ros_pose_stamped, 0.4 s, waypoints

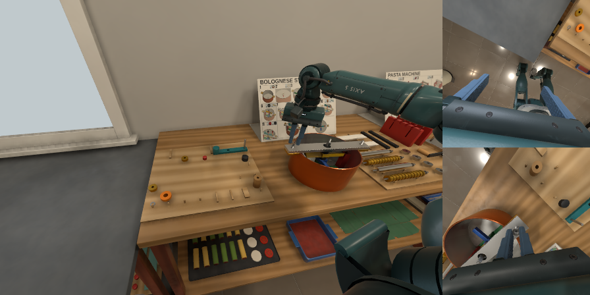R 451 -465 153, -1 0 -100, 76 65 0, 14. L 290 248 310, 0 0 -100, 0 -100 0, 110. Base. Head -24 36. Camera 109 -36 478, 74 -33 -59, -41 -91 0
right_pose: {position: {x: 0.4513, y: -0.4654, z: 0.1530}, orientation: {x: -0.417, y: -0.909, z: 0.000, w: 0.004}}
right_gripper: {position: 0.0138}
left_pose: {position: {x: 0.2905, y: 0.2482, z: 0.3105}, orientation: {x: 1.000, y: 0.000, z: 0.000, w: 0.000}}
left_gripper: {position: 0.1100}
base: {forward: 0.0000, left: 0.0000, turn_left: 0.000}
head: {pan: -0.419, tilt: 0.630}

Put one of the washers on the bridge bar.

right_pose: {position: {x: 0.4511, y: -0.4646, z: 0.1433}, orientation: {x: -0.417, y: -0.909, z: 0.000, w: 0.005}}
right_gripper: {position: 0.0074}
left_pose: {position: {x: 0.2907, y: 0.2483, z: 0.3104}, orientation: {x: 1.000, y: 0.000, z: 0.000, w: 0.000}}
base: {forward: 0.0001, left: 0.0003, turn_left: 0.001}
head: {pan: -0.421, tilt: 0.630}
